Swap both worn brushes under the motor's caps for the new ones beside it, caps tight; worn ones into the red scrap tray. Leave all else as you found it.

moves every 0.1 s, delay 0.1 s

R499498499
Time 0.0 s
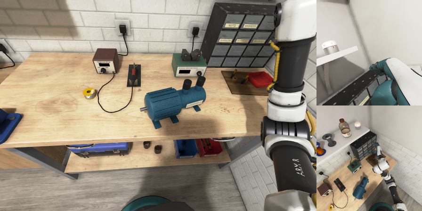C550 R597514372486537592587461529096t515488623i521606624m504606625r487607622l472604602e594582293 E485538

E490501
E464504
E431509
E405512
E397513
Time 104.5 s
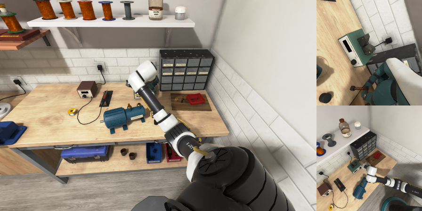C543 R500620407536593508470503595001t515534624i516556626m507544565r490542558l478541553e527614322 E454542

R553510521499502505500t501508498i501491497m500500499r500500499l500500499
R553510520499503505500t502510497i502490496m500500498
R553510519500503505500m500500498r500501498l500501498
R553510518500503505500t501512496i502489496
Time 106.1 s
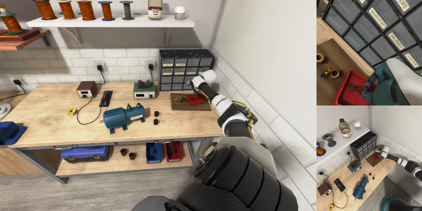C543 R569644433513599506487495599000t516535624i517556626m507545565r490542558l479541552e570591325 E454542

R514510500i500494498m500500501l500500501
R516510501501501500500i501494498r500499501
R512510500t501506499
Rt501506498i501491497
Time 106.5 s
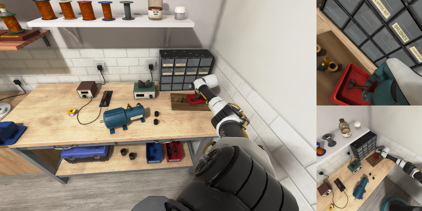C543 R574650434513599507487495599000t515535624i516556626m507545565r490543557l478542552e566593327 E454542

R501500498t502507498
Rt502508498m500500499r499501499l500500499
hold
Ri501491497r500501499
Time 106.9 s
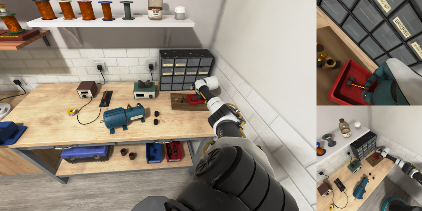C543 R575652434513599507487495599000t515535624i516555626m507545565r490542558l478541552e564593327 E454542

Rt501509498m500500499
R499497496i502490497r500500499l500500499
Rt501509497
R499497496
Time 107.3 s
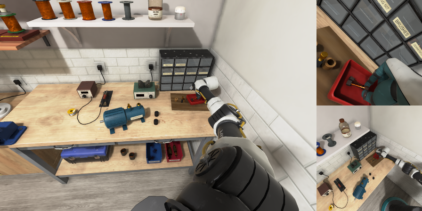C543 R575652434513599507487495599000t515535624i516555626m507545563r490543556l478542551e564594327 E454542

Rt501510497i501489496
hold
Ri502489496
Rt501508498i501492497
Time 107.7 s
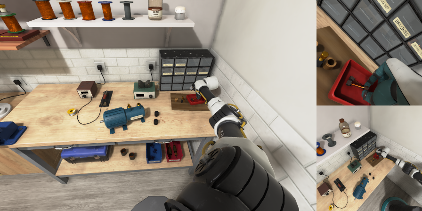C543 R575652434513599507487495599000t515535624i516555626m507545563r490543556l478542551e565594327 E454542

Rt500503499i500497499
Rt500499500i500501500
Rt500497500i500503500
Rt500495500i499505500
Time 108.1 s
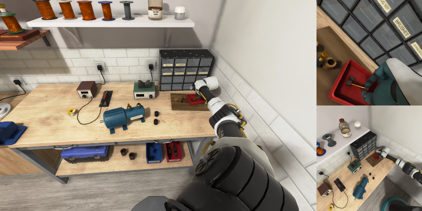C543 R575652434513599507487495599002t515533624i516556626m507545563r490543556l478542551e565594327 E454542

Rt500490500i499512500m500500502r500500503l501499504
Rt500495500i499509500m500499507r500499504l500499503
Rm500499505r500498507l501498506
Rt500501500l500500503
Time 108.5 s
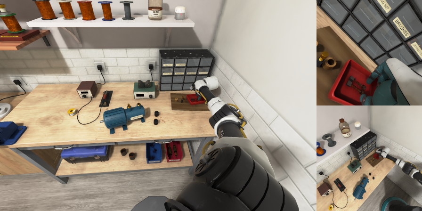C543 R575652434513599507487495599015t515526624i515567626m507544568r490542560l478540554e565594327 E454542

Rm500499504r500501503l500500503
R499496497r500500502l500500502
R498488497500500499500r500500502
R496480496500500497500m499500502l501500501
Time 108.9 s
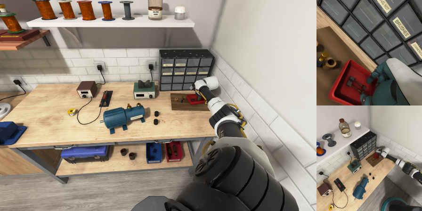C543 R575652434513599507487495599014t515527624i515567626m507542572r490541564l478540558e565594327 E454542

R484479494500500494500m499501502r500499501l501500501
R469484491499500491500
R457489490499500489500m500501501l500499501
R454491490499500488500
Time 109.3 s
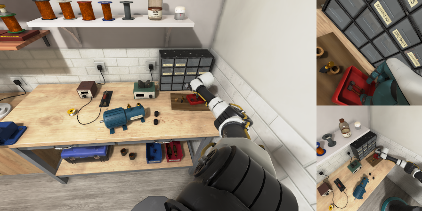C543 R568646433521597506487496599014t515527624i515567626m506543574r490540566l479540559e568593325 E454542

R455492491500500488500
R459493492500500489500
R465494493500500491500
R472496494500500493500
